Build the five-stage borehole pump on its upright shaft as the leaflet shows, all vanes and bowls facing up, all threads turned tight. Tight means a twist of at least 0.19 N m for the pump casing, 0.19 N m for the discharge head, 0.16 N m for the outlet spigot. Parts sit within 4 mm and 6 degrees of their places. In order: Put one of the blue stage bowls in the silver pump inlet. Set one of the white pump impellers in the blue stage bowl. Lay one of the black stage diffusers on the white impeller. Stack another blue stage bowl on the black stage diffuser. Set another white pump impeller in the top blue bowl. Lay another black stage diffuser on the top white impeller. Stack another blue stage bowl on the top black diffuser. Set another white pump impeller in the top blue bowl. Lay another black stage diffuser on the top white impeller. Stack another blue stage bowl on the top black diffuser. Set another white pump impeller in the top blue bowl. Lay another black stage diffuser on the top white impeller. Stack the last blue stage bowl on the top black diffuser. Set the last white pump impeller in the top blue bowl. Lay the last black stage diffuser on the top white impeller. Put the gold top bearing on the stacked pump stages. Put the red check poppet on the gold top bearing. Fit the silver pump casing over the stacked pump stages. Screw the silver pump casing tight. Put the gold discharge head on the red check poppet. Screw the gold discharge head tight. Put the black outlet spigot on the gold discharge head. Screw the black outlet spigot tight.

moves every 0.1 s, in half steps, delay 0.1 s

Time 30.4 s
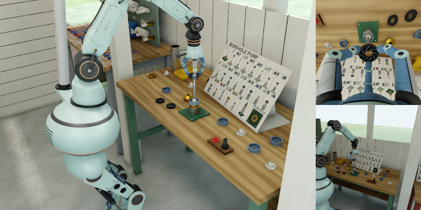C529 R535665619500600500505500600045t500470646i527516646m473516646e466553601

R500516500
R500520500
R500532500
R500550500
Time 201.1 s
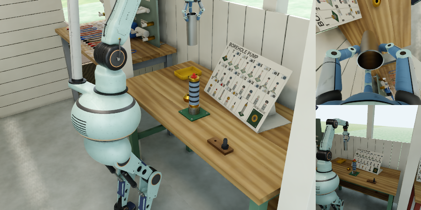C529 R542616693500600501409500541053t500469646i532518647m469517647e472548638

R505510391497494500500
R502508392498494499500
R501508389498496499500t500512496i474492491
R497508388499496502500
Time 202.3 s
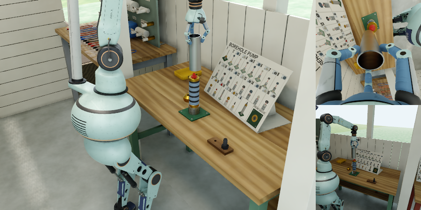C529 R537624626500600501405500530053t500470646i532519647m469518647e453538620

R493498474498496499500
R496498489
R498498496499500502500t500510497i474492490m526493490
hold
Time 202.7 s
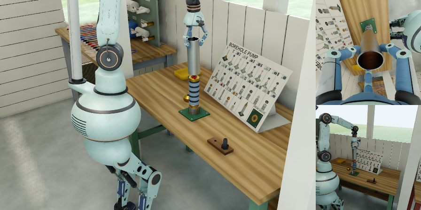C529 R535625619501600500404500528053t500470646i532519647m469518647e451538620

hold
R500504503
R500514503
R500516503t500509497i473493490
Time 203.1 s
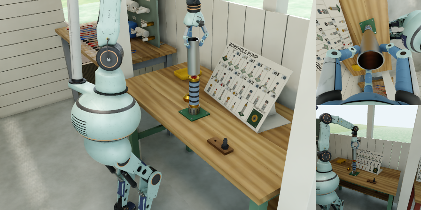C529 R535626619500600500404500528053t500470646i532519647m470518647e452538620

R502514501
R500510500
R498508499t500508497
R499510502
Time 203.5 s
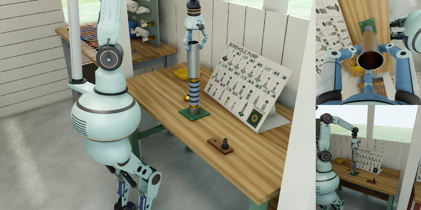C529 R535629620500600500404500528053t500470646i532520647m469518647e453538620

R499514502t500508498
R500522500
R500532500
R498546499
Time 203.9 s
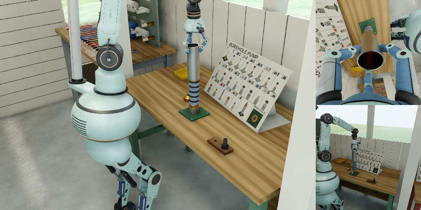C529 R535633620500600500404500528053t500470646i532520647m469518647e454538620

R498560499
R501564498t500507498i473493490m527493490
R500566500
R498566499
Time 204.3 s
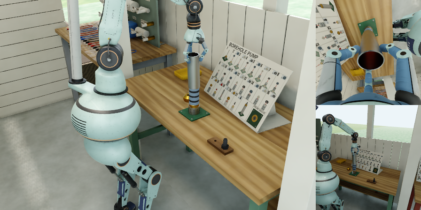C529 R535646619500600500404500528053t500470646i532520647m469518647e459540620

R498562499
R498564499
R499560502
R499550502
